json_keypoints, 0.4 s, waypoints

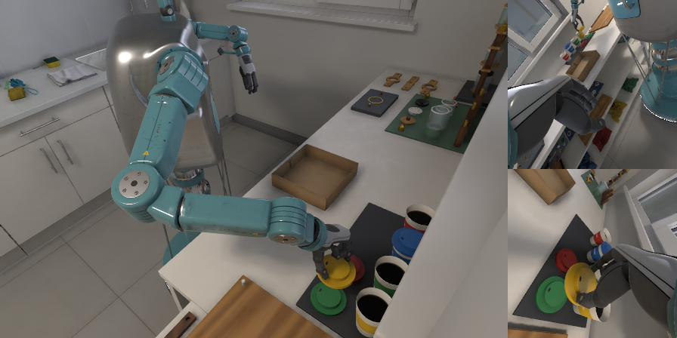R 292 -631 129, 10 -24 -97, 94 34 2, 35, tips 15 13 124, 15 81 125, 6 44 63. L 327 248 164, 0 0 -100, -18 98 0, 29, tips 15 -25 124, 21 -69 125, 4 -69 125. Base. Camera 53 -985 743, 16 76 -63, 96 -27 -7
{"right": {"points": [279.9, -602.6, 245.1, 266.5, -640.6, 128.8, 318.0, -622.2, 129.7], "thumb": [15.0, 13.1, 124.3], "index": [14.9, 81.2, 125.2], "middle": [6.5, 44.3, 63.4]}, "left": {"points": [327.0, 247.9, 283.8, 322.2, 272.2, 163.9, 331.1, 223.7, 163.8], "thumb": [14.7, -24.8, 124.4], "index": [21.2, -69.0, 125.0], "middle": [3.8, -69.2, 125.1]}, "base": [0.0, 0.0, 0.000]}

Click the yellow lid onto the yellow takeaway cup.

{"right": {"points": [317.5, -684.8, 244.5, 311.4, -720.4, 128.4, 348.6, -706.7, 129.0], "thumb": [15.3, 23.9, 123.3], "index": [15.4, 70.7, 124.6], "middle": [6.5, 44.4, 63.4]}, "left": {"points": [327.2, 247.7, 283.9, 322.4, 272.2, 163.9, 331.3, 223.4, 163.8], "thumb": [14.9, -24.6, 124.4], "index": [21.3, -69.0, 125.0], "middle": [3.8, -69.1, 125.1]}, "base": [0.1, -0.1, 0.000]}
